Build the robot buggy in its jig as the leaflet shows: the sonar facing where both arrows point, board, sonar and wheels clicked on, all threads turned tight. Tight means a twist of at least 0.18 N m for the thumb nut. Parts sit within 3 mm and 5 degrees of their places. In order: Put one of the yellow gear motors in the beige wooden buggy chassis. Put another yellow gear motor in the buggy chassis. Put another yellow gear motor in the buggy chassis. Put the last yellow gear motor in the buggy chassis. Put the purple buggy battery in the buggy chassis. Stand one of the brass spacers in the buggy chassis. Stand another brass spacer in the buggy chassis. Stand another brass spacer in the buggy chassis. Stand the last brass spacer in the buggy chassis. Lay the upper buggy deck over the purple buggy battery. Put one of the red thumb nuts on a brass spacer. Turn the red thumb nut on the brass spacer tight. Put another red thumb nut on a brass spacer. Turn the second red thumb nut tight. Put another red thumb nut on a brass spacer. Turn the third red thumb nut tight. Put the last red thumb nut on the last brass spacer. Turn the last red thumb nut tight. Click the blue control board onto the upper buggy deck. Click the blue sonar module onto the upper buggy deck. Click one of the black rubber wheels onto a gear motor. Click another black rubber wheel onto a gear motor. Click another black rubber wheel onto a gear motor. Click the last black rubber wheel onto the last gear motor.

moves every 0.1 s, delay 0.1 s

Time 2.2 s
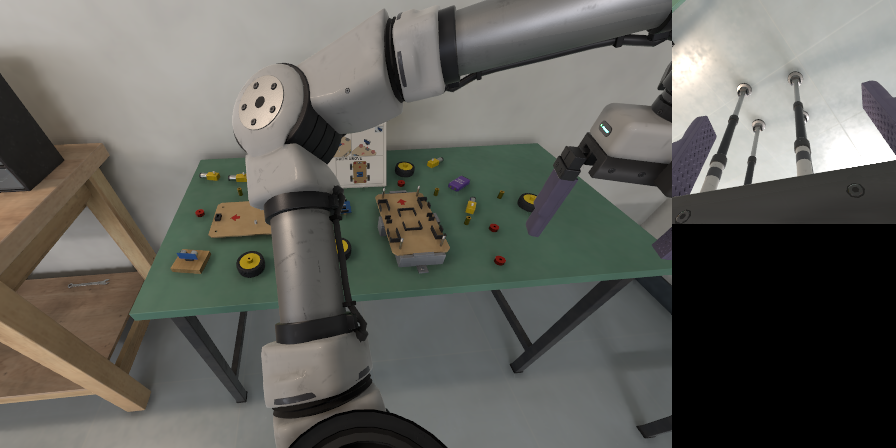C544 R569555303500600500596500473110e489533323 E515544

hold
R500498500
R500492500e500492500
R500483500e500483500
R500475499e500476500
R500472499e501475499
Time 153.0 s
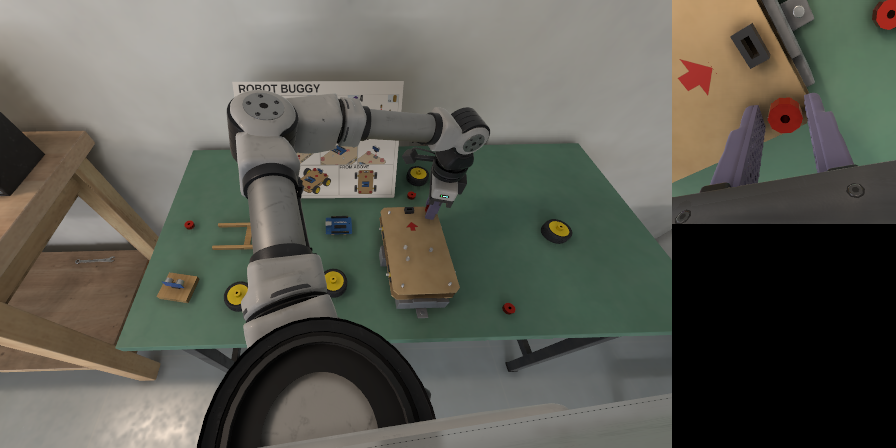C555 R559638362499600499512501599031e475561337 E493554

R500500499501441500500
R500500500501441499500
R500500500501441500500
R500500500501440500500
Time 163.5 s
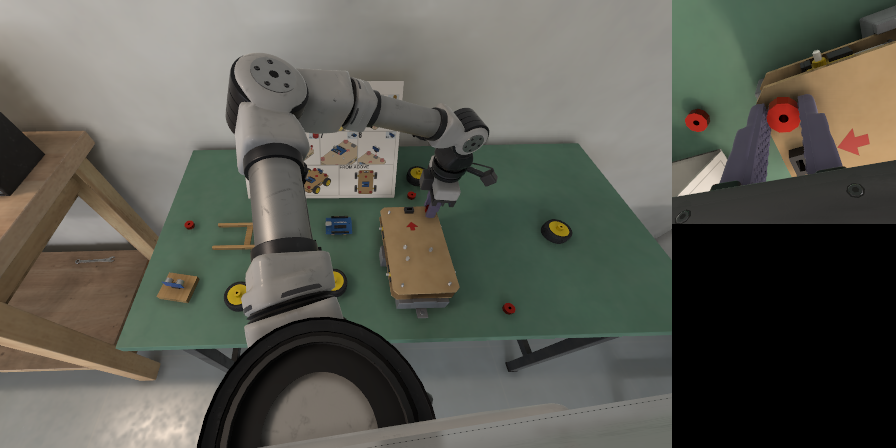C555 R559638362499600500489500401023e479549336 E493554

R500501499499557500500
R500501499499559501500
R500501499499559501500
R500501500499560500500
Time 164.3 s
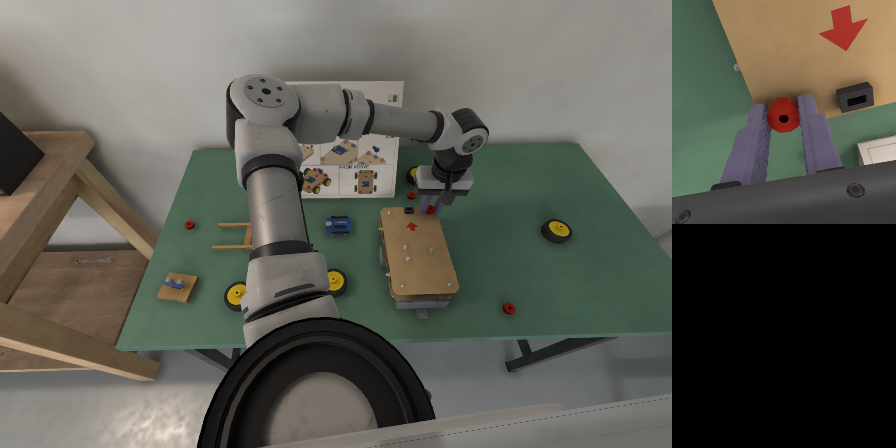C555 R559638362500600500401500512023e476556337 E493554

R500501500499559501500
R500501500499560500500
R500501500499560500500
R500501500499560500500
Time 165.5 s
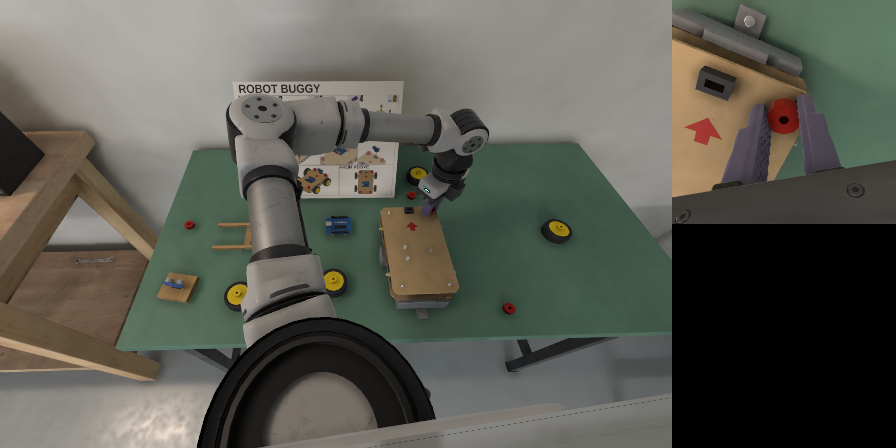C555 R559638362499600501585500553021e474563337 E493554

R500501499499560501500
R500501500499560501500
R500501500499560501500
R500501500499559501500
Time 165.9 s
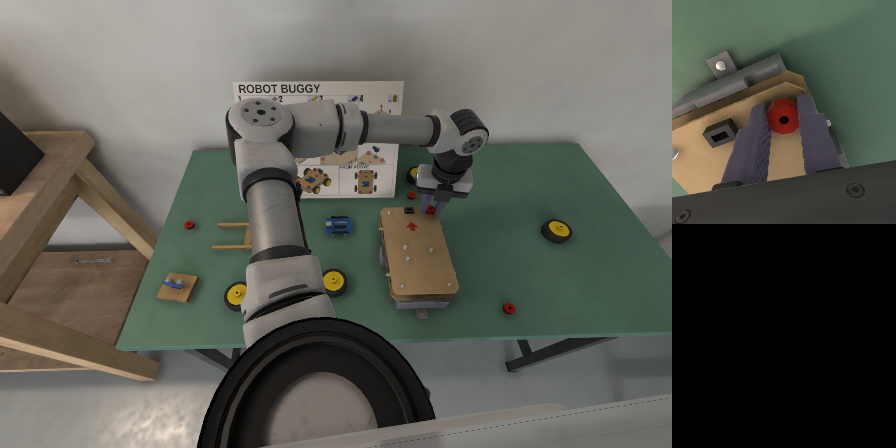C555 R559638362500600501597501474021e474564337 E493554

R500501500499559501500
R500501500499556501500
R500501500499537501500
R500501500500516501500
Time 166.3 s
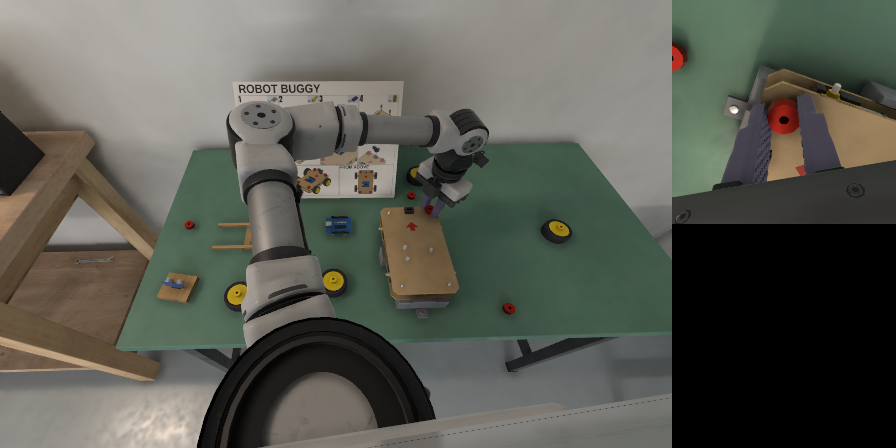C555 R559638362499600500551500414021e474565337 E493554

hold
hold
R500501500500500500510
hold
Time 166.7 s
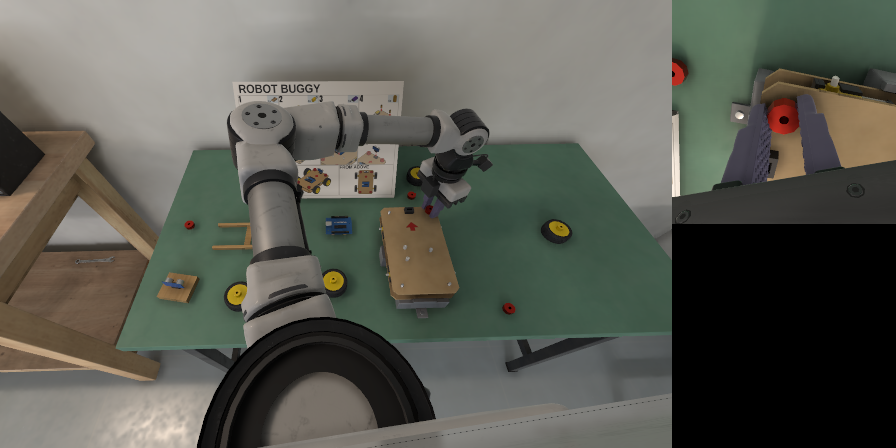C555 R559638362499600500545500411021e474565337 E493554

hold
hold
R500500500500495500500
R500499500500476500500
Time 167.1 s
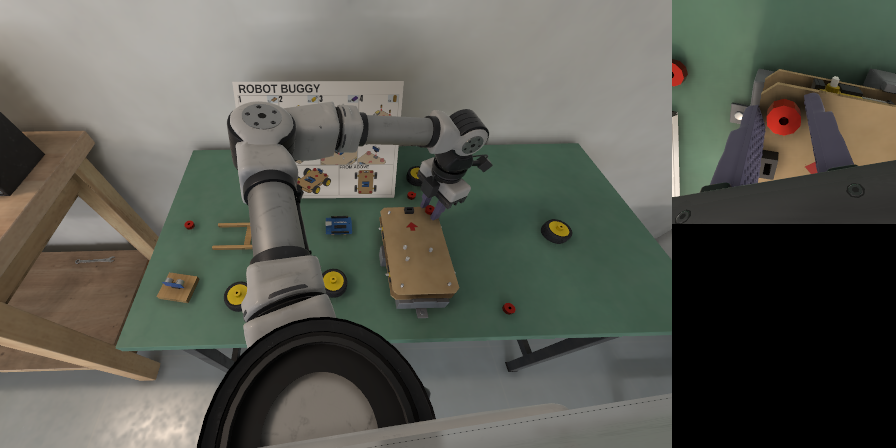C555 R559639362499600500545500411031e474566337 E493554

R499500500501456500500e500501500
R500500500501444500500
R500500500501441500500
R500499500500440500500
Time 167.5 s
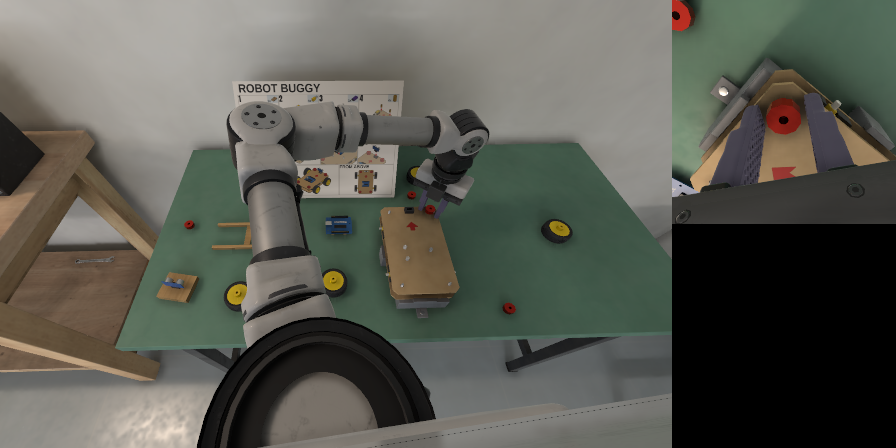C555 R559638362499600500587501452031e474566337 E493554

R500500500500440500500
R500500500501440500500
R500500500501440500500
R500500500501440499500
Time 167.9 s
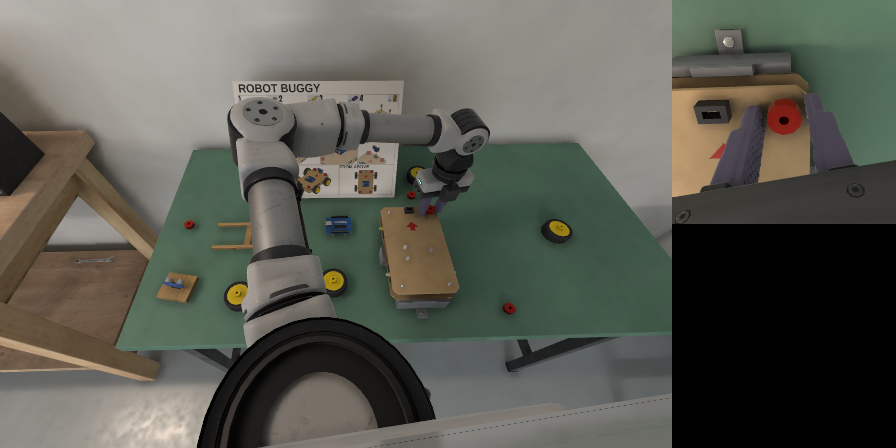C555 R559638362498600500595502532031e475564337 E493554

R500500500501440499500
R500500500501440500500
R500499500500441500500
R500499500501441499500
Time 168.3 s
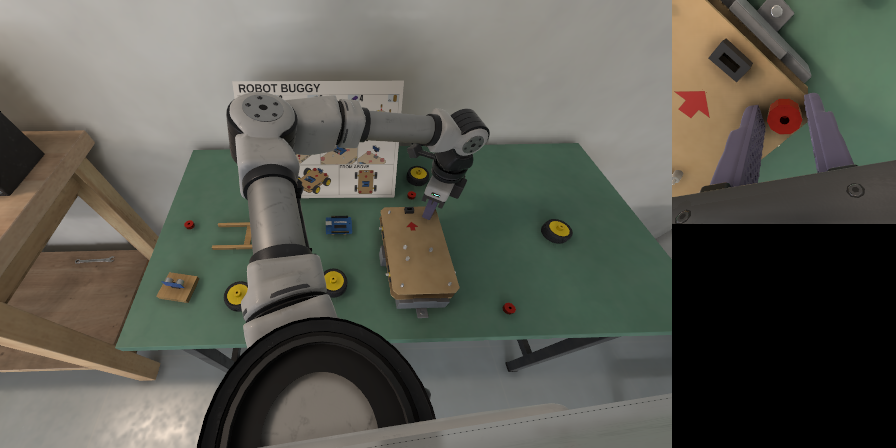C555 R559638362499600500541501591031e475562337 E493554

R500500500501440499500
R500500499501440500500
R500500500500440500500
R500500500500440500500
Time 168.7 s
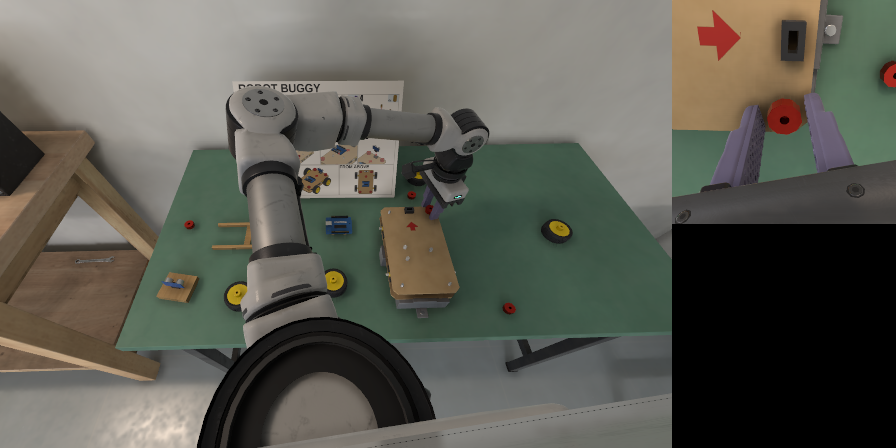C555 R559638362499600500461500592031e475560337 E493554

R500500500501440499500
R500500500501441500500
R500500500501441500500
R500500500501440500500
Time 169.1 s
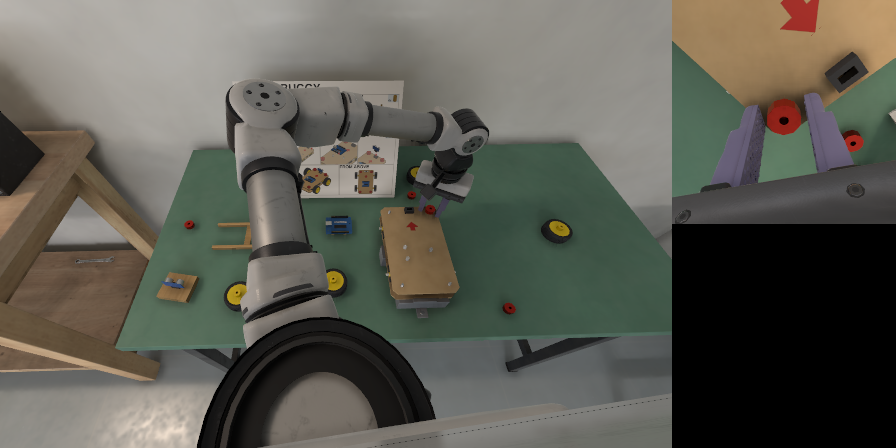C555 R559638362499600500406499535031e476557337 E493554

R500499500501440500500
R499499500501440499500e499495499
R499500500500444499500
R500500500500463500500
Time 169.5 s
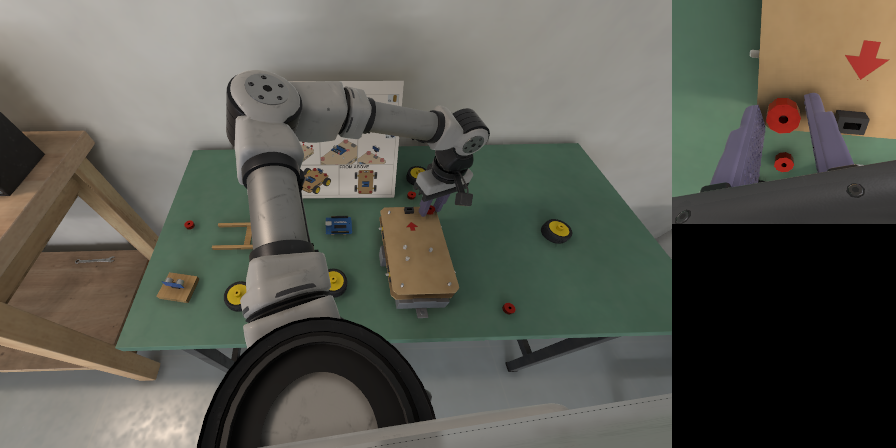C555 R559638362499600500411500455031e477555337 E493554

hold
R500500500500497500500
R499500500
hold
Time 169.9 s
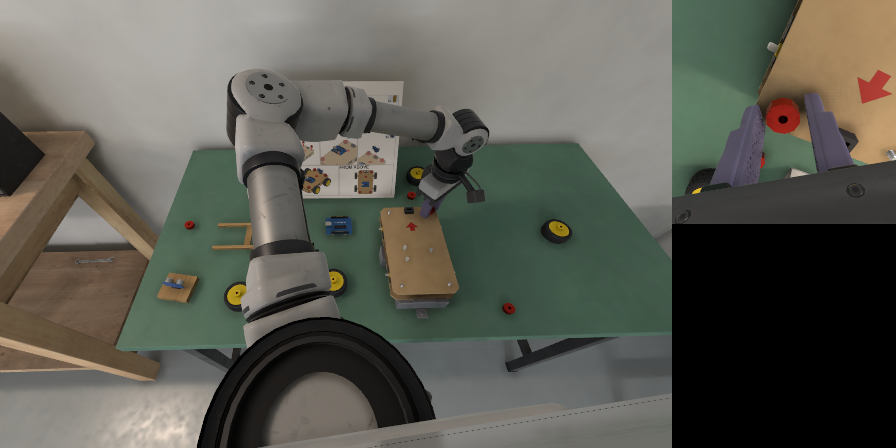C555 R559639362499600500424499435031e477554336 E493554

R501500500500501500482
hold
R500500500
hold
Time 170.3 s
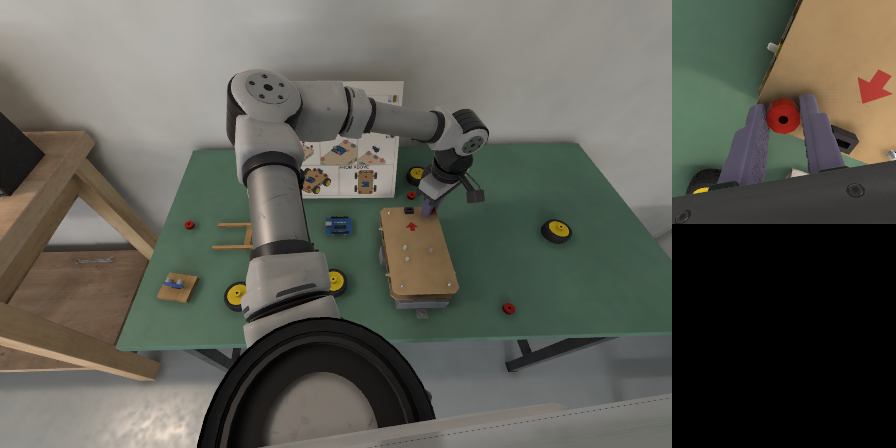C555 R559638362499600500423499436023e477554337 E493554

hold
hold
R500500500500511500500
R500500500500532500500
R500500500500549500500
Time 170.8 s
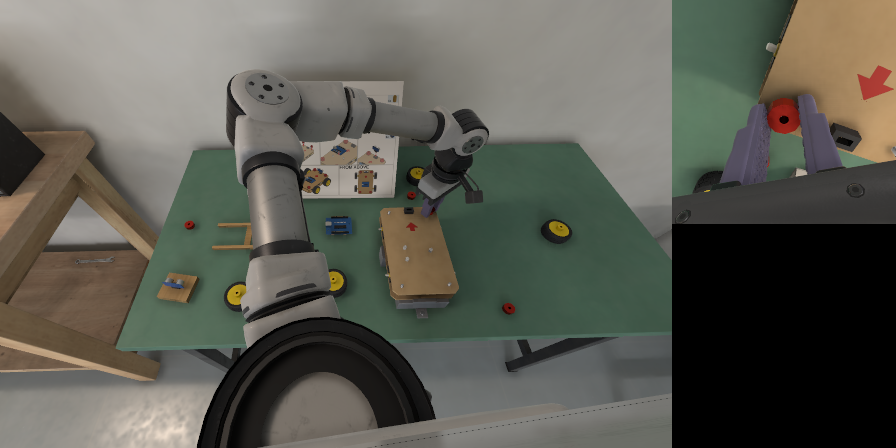C555 R559638362499600500417499444023e477554336 E493554

R500500500499555500500
R500500500499556500500
R500500500499556501500
R500500500500556500500
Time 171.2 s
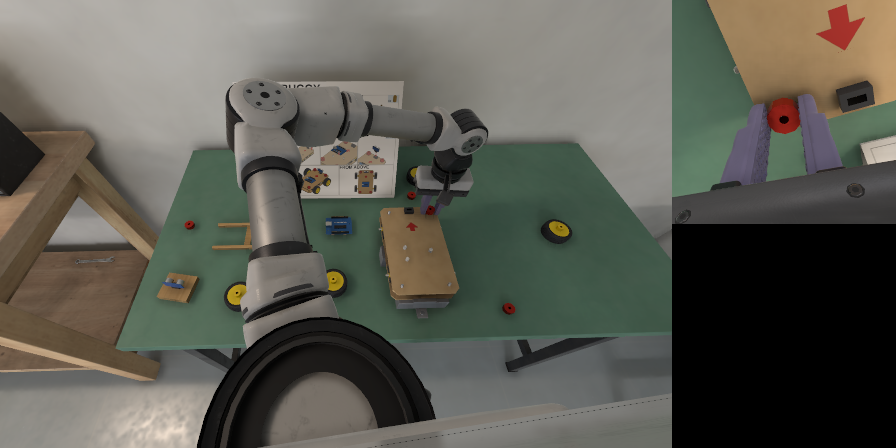C555 R559638362500600500401500515023e476557337 E493554

R500500500500556500500
R500500499499556500500
R500500499499556501500
R500500500499556500500
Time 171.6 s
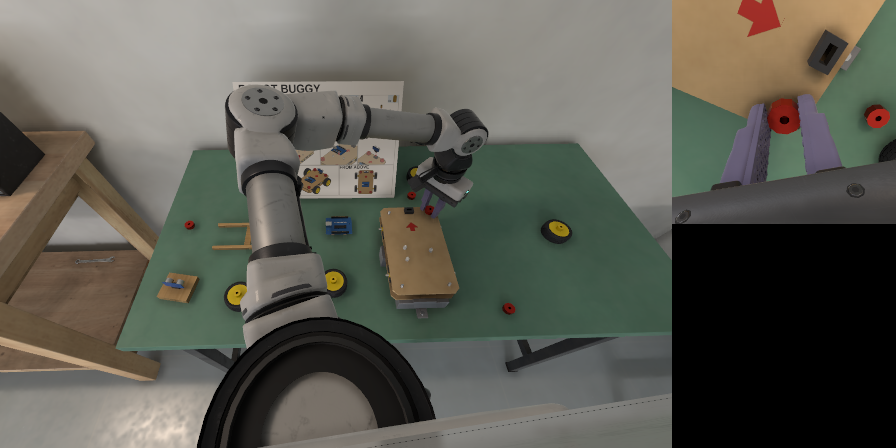C555 R559638362499600499440500580022e475559337 E493554

R500500500500556500500
R500500500499556500500
R500500500499556500500
R500501500499556500500
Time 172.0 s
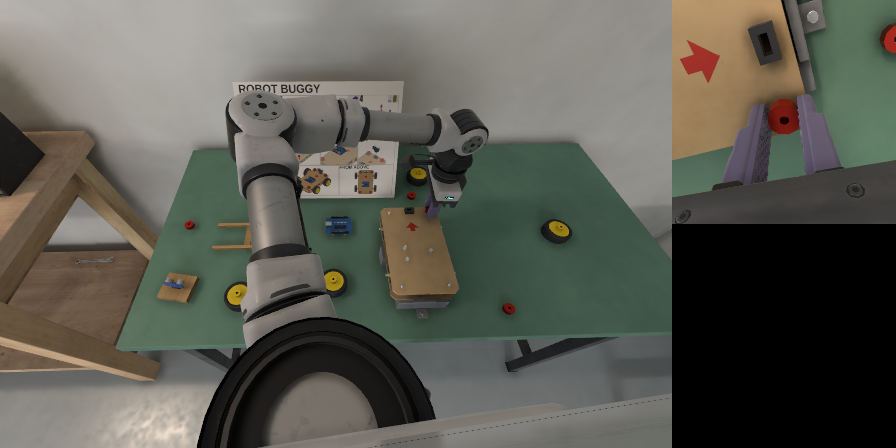C555 R559638362499600500512500599021e475561337 E493554

R500501499499556500500
R500501499499556500500
R500501499499556501500
R500501499499556501500
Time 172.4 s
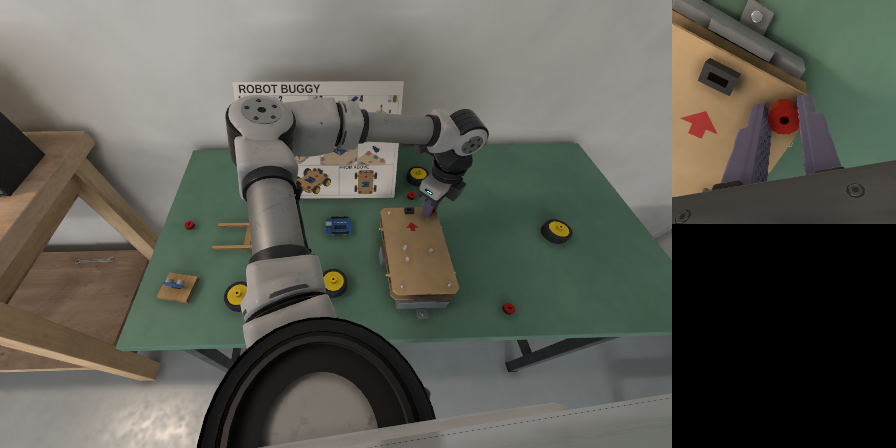C555 R559639362499600500578500563021e474563337 E493554

R499501499499556501500
R499501499499545501500
R499501499499525501500
hold
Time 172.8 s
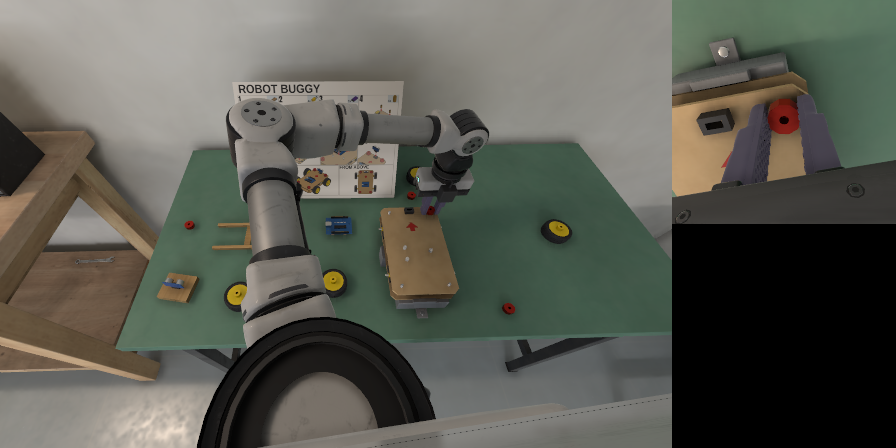C555 R559639362499600500600501501021e474564337 E493554

hold
hold
R499501499499517500500
R499501499499531501500
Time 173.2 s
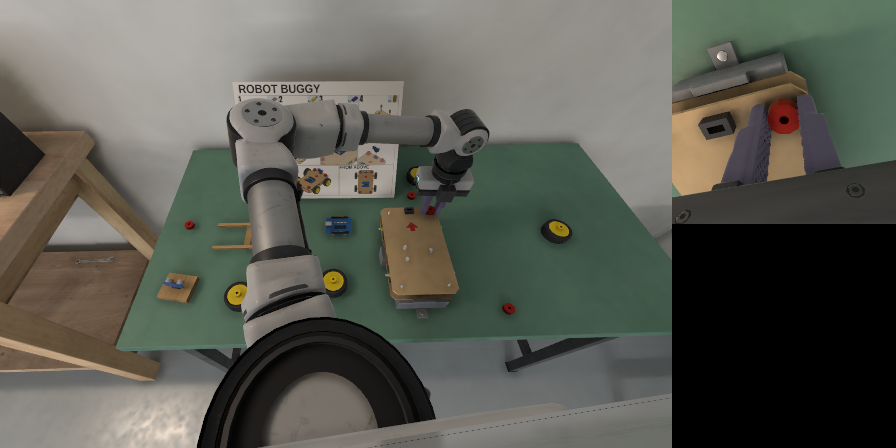C555 R559639362499600500600501497021e474564337 E493554

R499501499499527501500
hold
hold
hold
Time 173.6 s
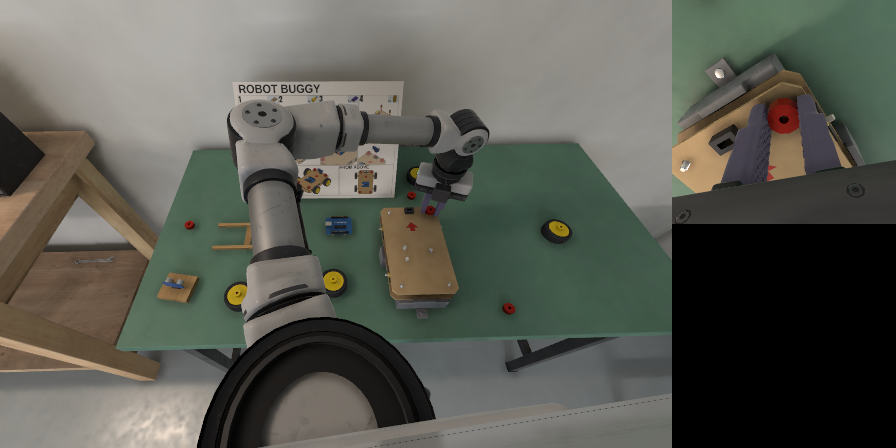C555 R559639362499600500595501470022e474565337 E493554

R499501499500501500515
hold
hold
hold
hold
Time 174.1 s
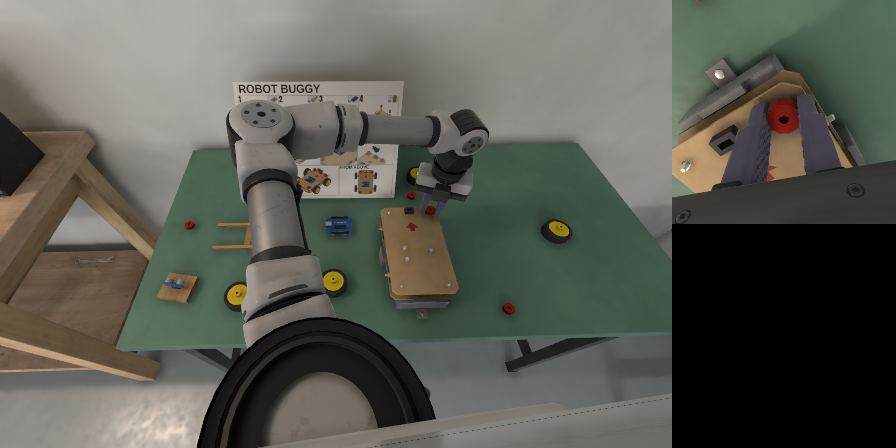C555 R559639362499600500595501469029e474565337 E493554

hold
R500497501
R500492501
R501483498500498500500
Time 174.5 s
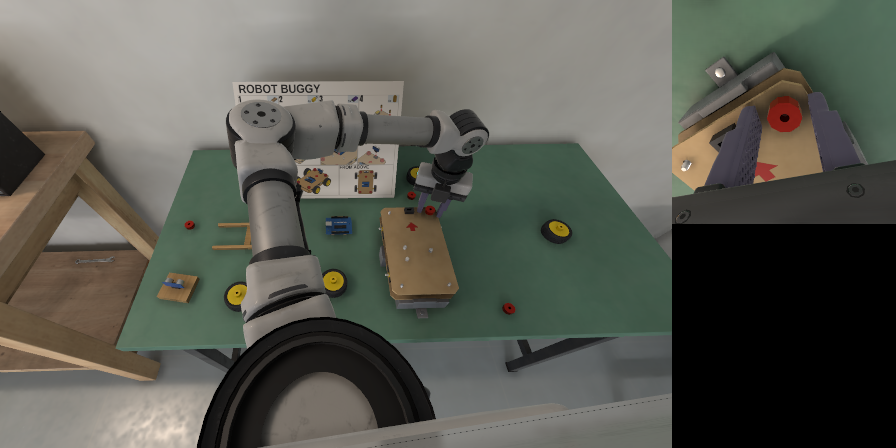C555 R559638362499600500595501469037e474565337 E493554

R503475495500494500500
R509474487500486500500
R516479477500476500500
R523486466500464500500
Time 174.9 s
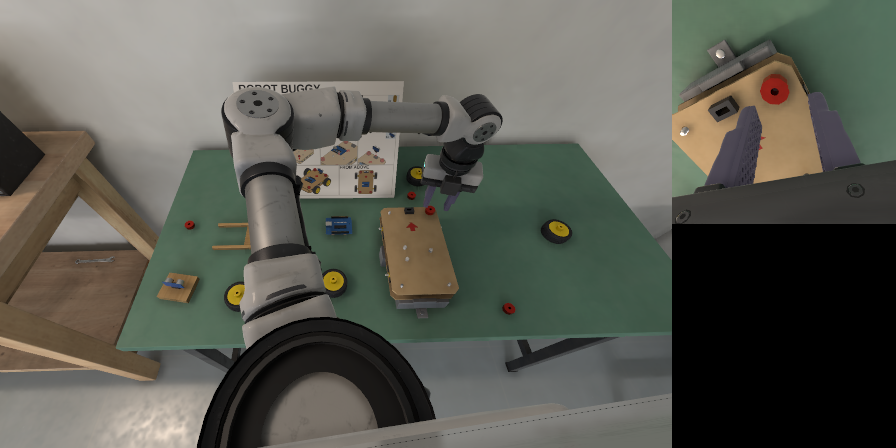C555 R561629359499600500598501481037e474560337 E493554

R527491459500455500500
R530496454500450500500
R532501452500448499500
R532506451500447499500
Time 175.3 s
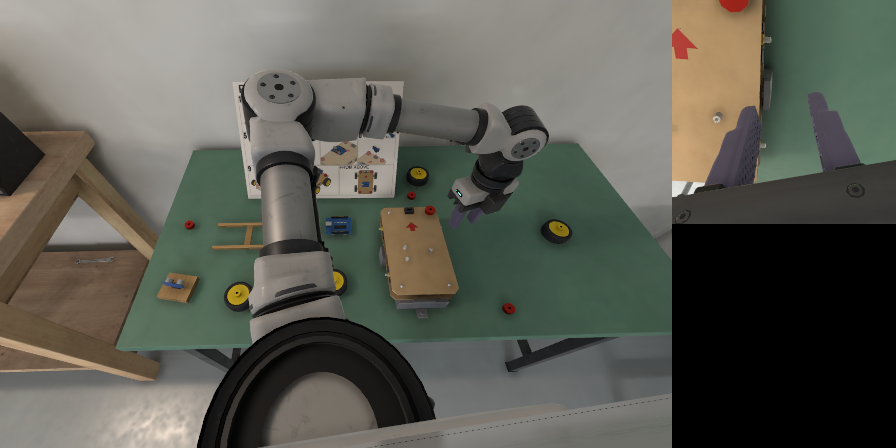C555 R572626342499600500591501541037e482555338 E493554

R532511451500446499500
R532515452500446499500
R532519453500447499500
R529523455500450499500
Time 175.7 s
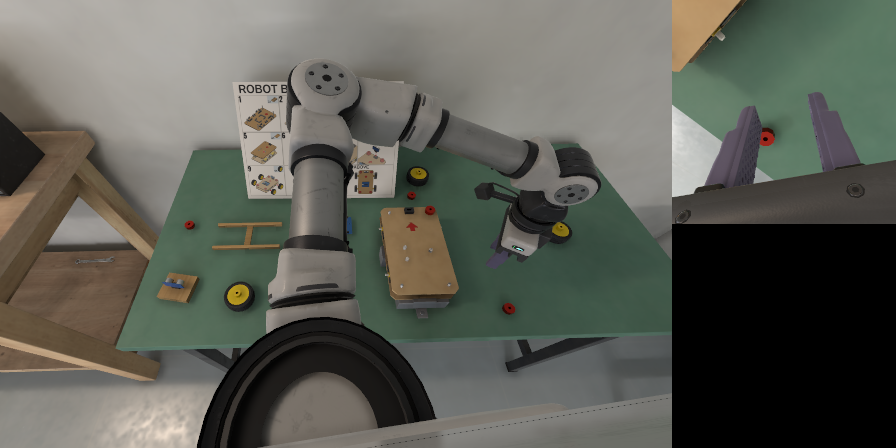C555 R584631323500600500540500592037e496552339 E493554

R527524459500454499500
R521521467499463499500
R515515477499474500500
R508509488500486500500
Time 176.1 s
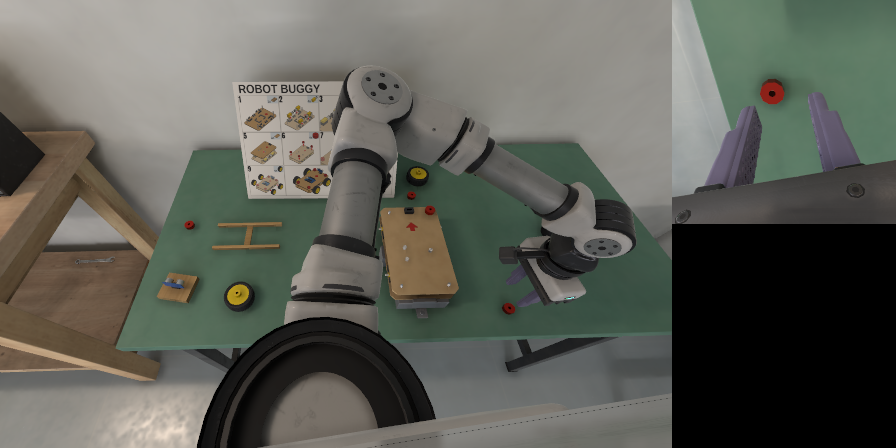C555 R594640308500600500483500599037e512554338 E493554

R504504495500494500500
R500501499
hold
hold
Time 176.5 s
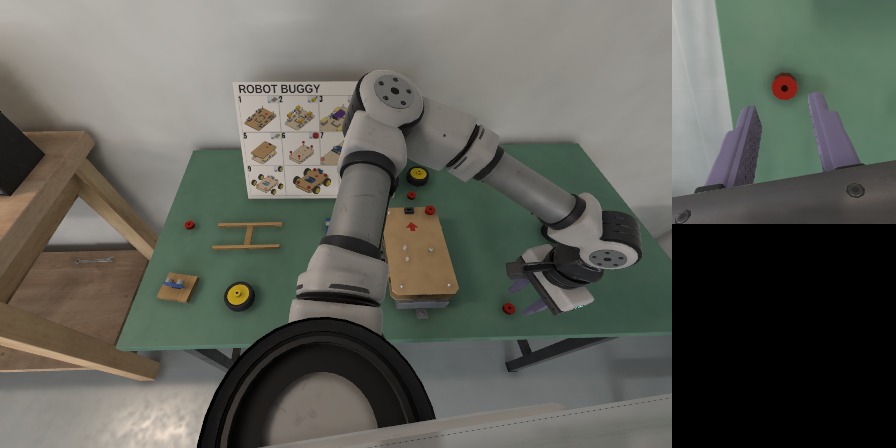C555 R596641306500600500475500597037e516555338 E493554

R500504500500500500497
R500509500
R500518500500501500500
R500524501
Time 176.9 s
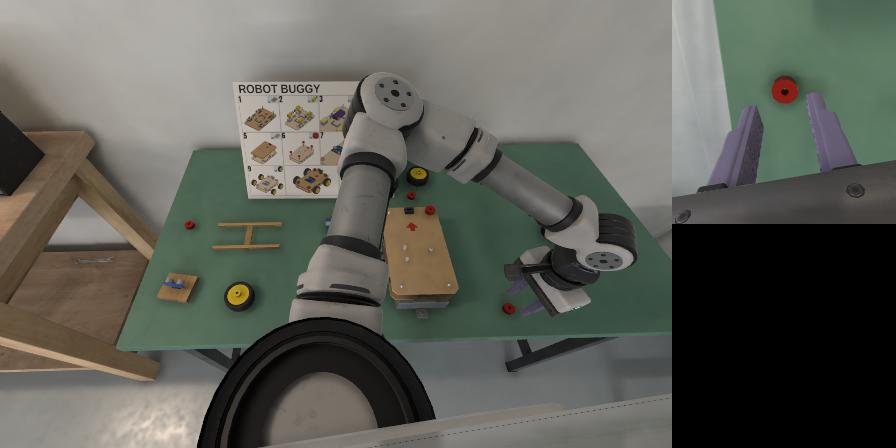C555 R596643306500600500475500597034e516556338 E493554

R500526500
R500523500
R500516500
R500510500
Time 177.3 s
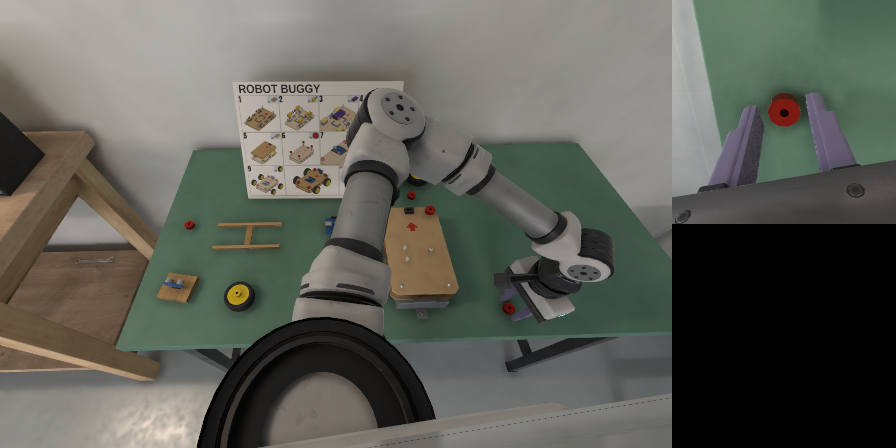C555 R596653306500600500476500597034e518561338 E493554

hold
hold
R500500501
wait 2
R500500500501500500480
hold
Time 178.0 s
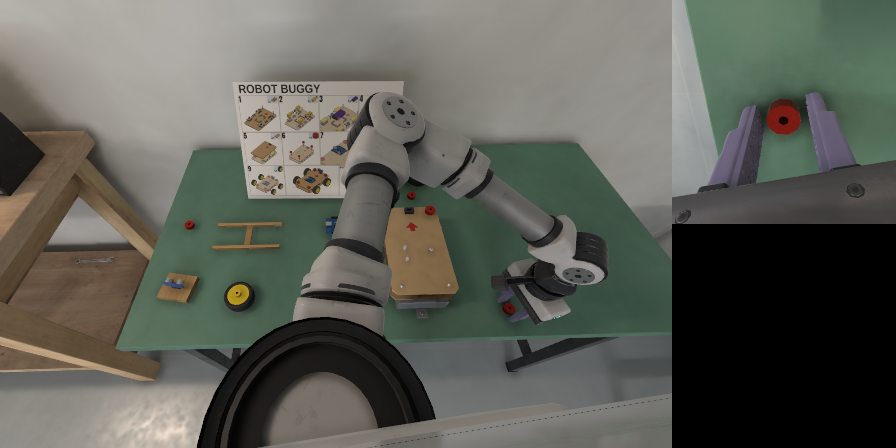C555 R596655306500600500476500597034e518563338 E493554

hold
hold
hold
hold
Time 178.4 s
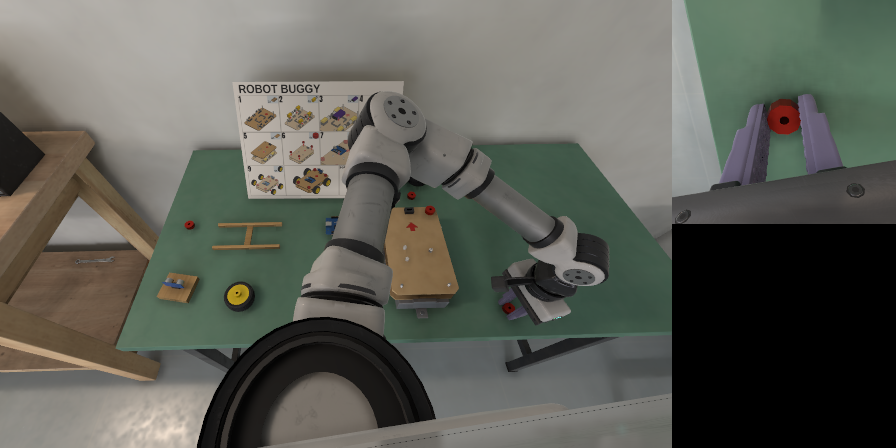C555 R596655306500600500476500597023e519563338 E493554

R500497500
R500493500
R500485500500499500500
R498475500500498500500
R493468502499493500500
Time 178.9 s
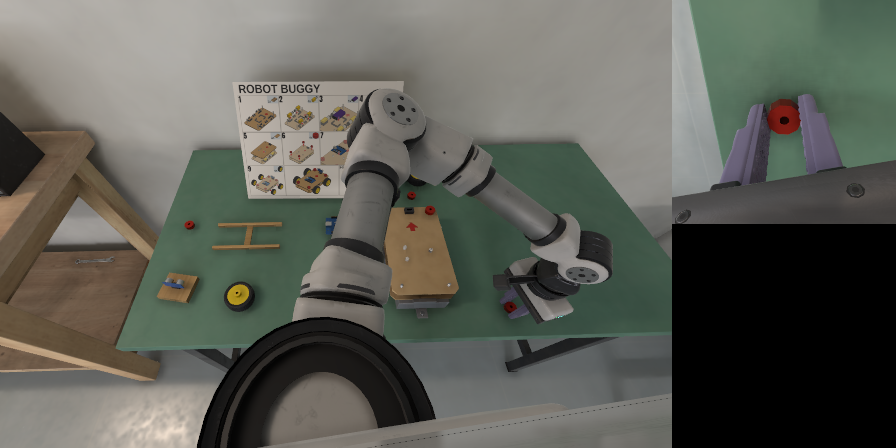C555 R596652306500600501475499597023e518561338 E493554

R484467504499484500500
R473470506500473500500
R462473508500463500500
R455478510500456500500
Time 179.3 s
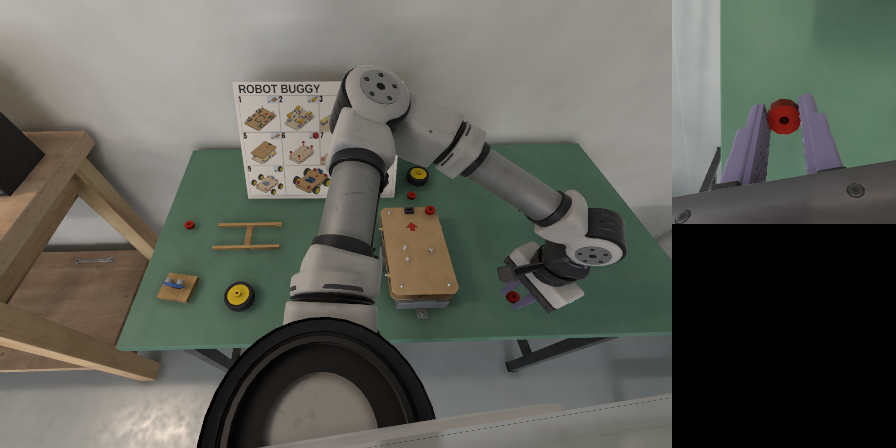C555 R590640307500600500456500590023e510553338 E493554

R451483512499452500500e445483495
R453490511499453500500e446500496
R457496510499458501500e451506496
R467500507500467501500e465503495
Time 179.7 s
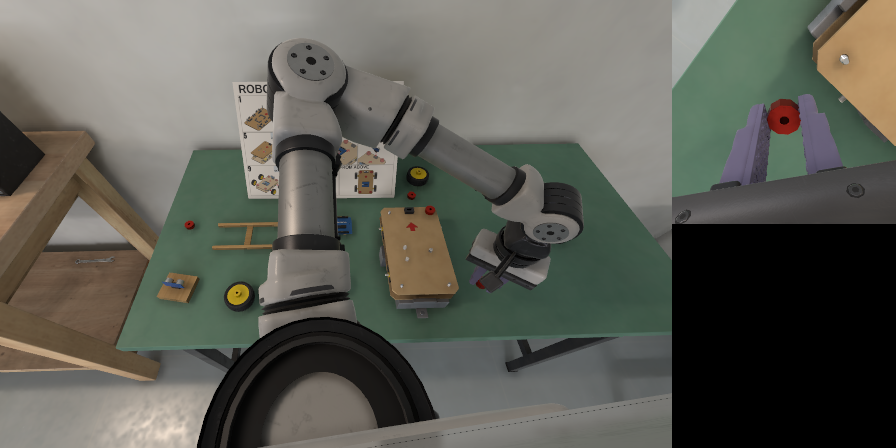C555 R571632312501600500412501547023e488546337 E493554

R478501505500478501500e478497495
R488502503500488500500
R495501502500495500500
hold
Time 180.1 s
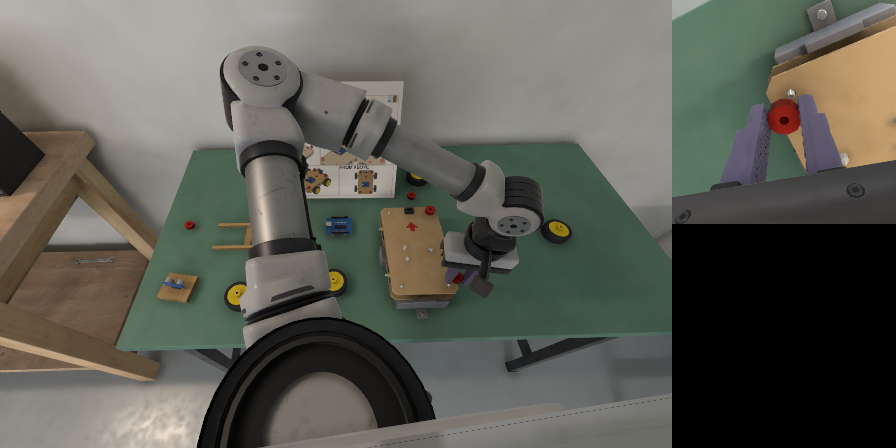C555 R561633314500600500401500514023e478547335 E493554

hold
hold
R499503499
R499505499
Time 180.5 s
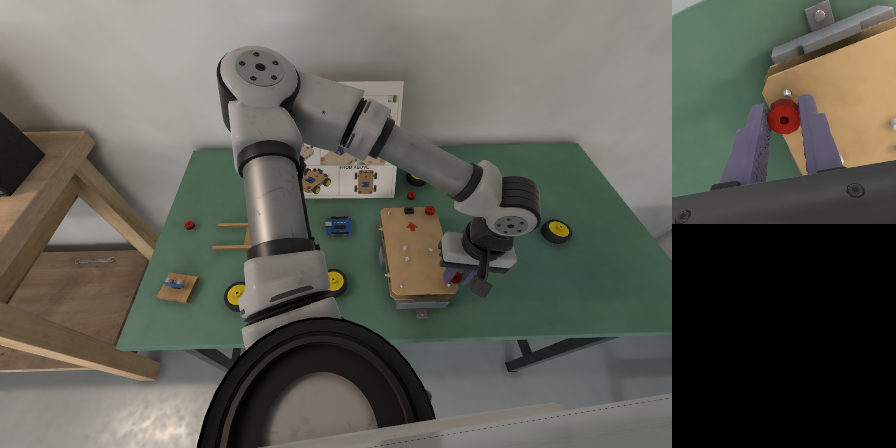C555 R561633314500600500401500513023e477547335 E493554

R498508499
R498509499
R498508499
R499507500
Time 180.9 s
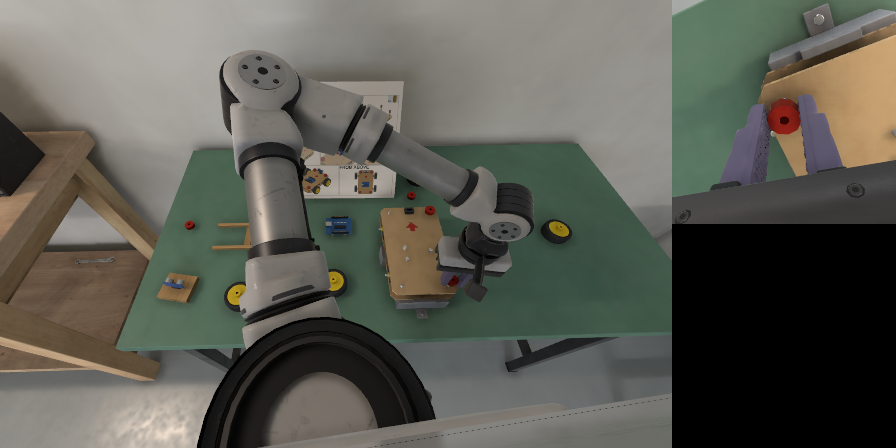C555 R560636313500600500401500513023e477548335 E493554

R500505500
R500504500500504501500
R500502500500522501500
R500501500500541500500
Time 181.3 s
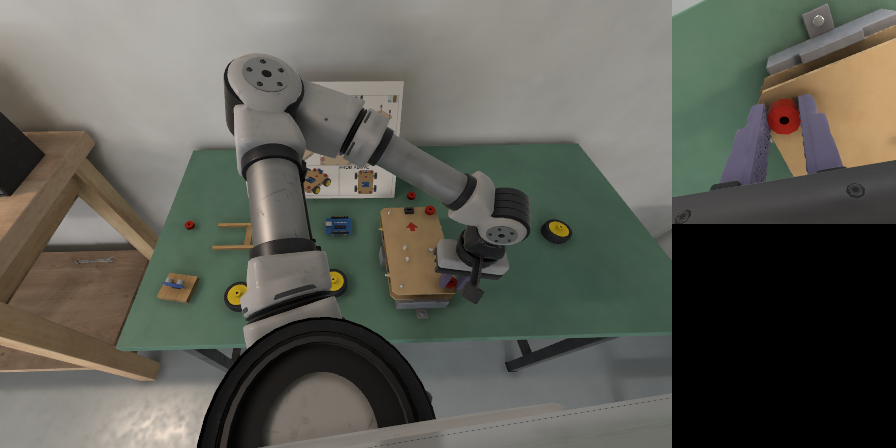C555 R560638313499600500401499517023e478549336 E493554

R500501500500553500500
R500501500500556500500
R500501500500557500500
R500501500500557500500
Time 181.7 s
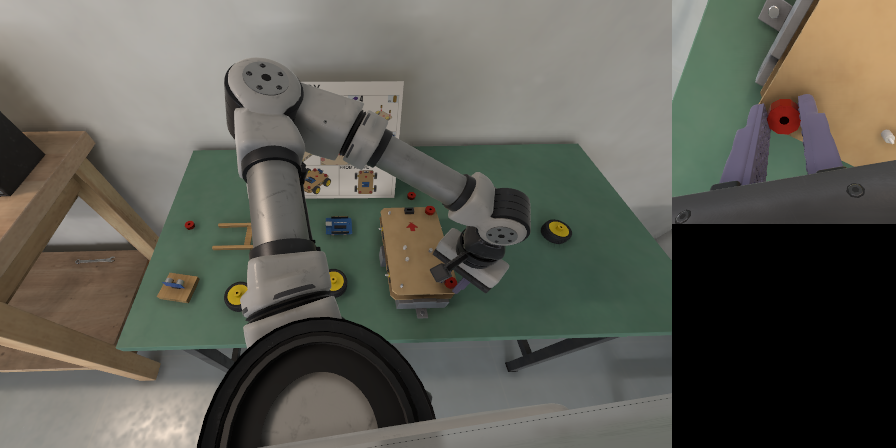C555 R560638313500600500437499577023e478551336 E493554

R500501500500557500500
R501501499500556500500
R501501499500556500500
R501501499500557500500
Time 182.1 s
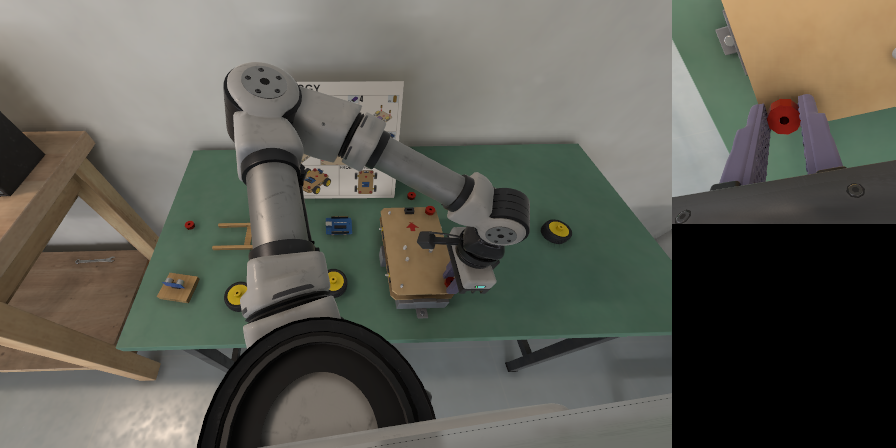C555 R560638314500600501509499600023e477552336 E493554

R500501499500557500500
R500501499500557500500
R500501499500556500500
R500501499500556500500
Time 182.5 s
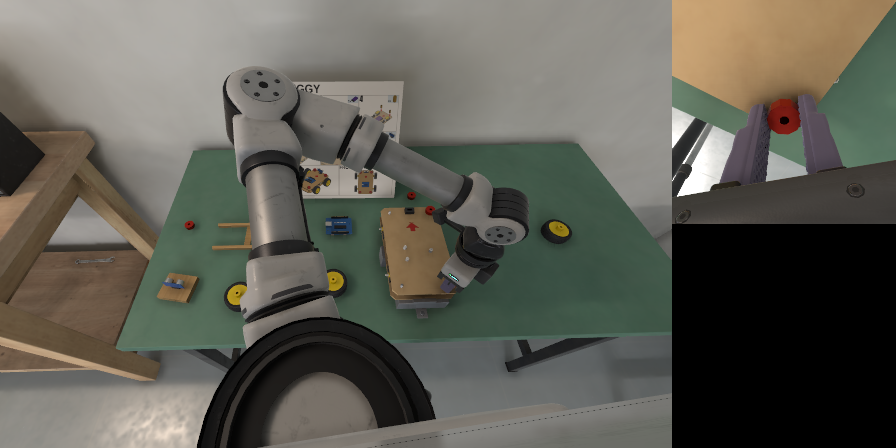C555 R560638314500600500577499564023e476553336 E493554

R500501498500557500500
R500501498500557500500
R500501498500557501500
R500501498500557501500
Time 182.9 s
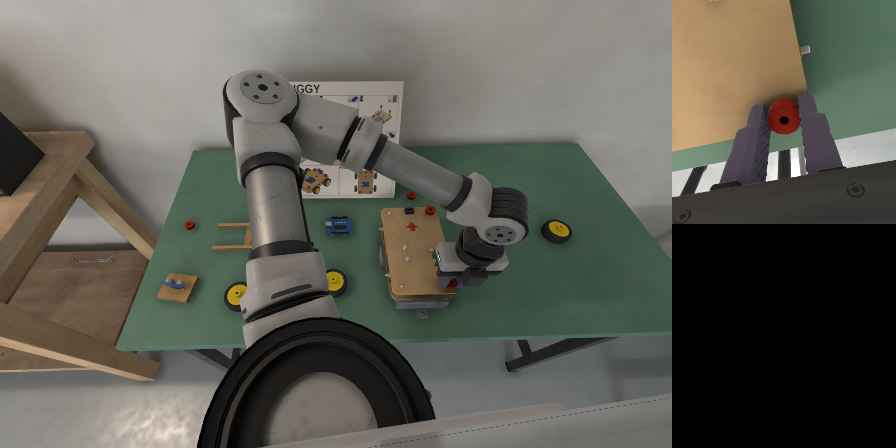C555 R560638314501600500600499492023e476554336 E493554

R499501498500557501500e500506501
R499501498499556500500
R499501498499556501500
R499501499500557501500
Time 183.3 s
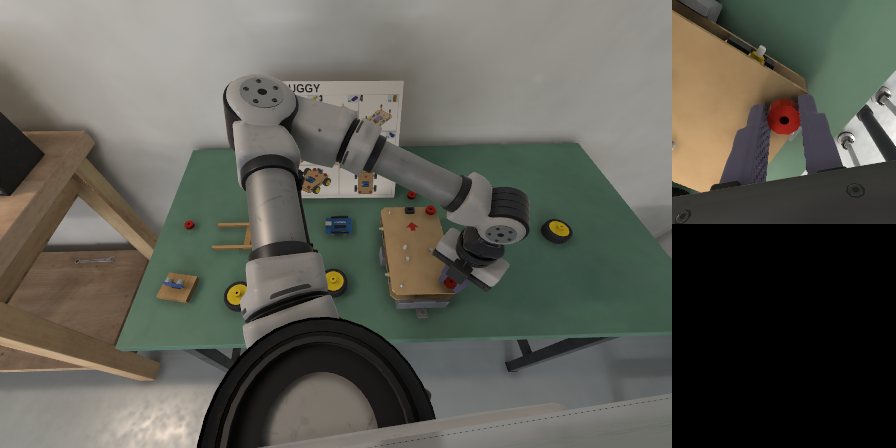C555 R560638314500600500566500425023e476556337 E493554

R500501499500557500500
R500501499500553500500
R500501499500535500500
hold
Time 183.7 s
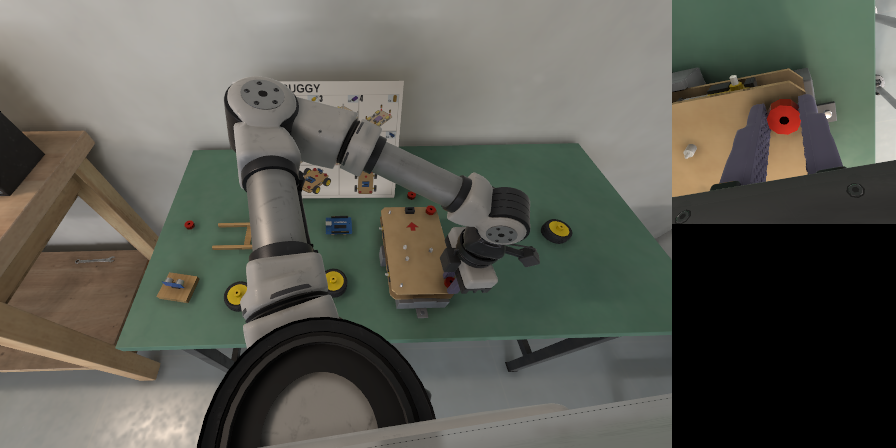C555 R560638314500600500497500400023e476557337 E493554

R500501499500503500500
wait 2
R500501499500499500510
R500501499500499500508
hold
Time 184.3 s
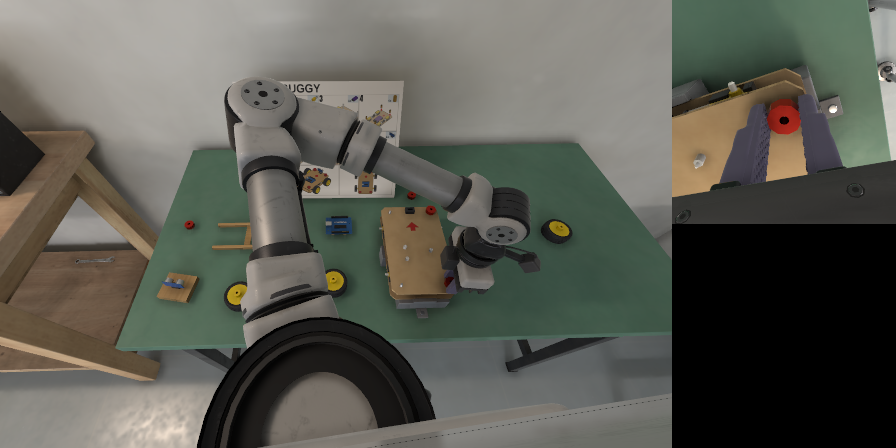C555 R560638314500600500491500400023e476557337 E493554

hold
hold
hold
R500500500500488500500
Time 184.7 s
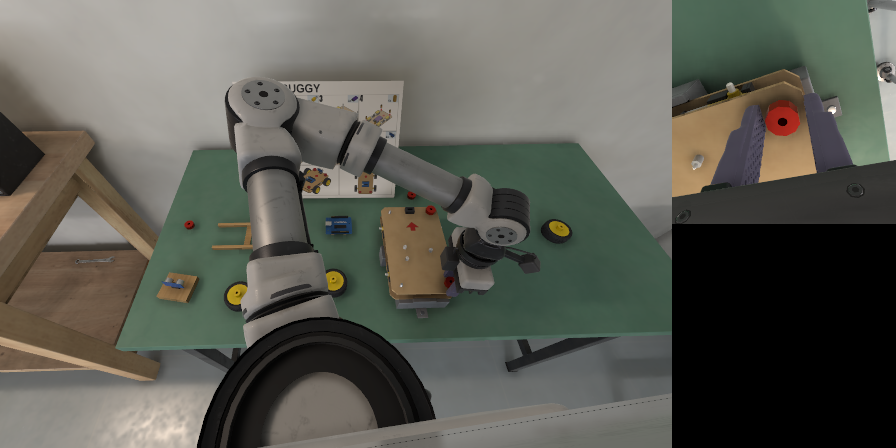C555 R560638313500600500491500400031e476557337 E493554

R500500501500466500500
R499500501500448500500
R500500500500441500500
R500500500500440500500
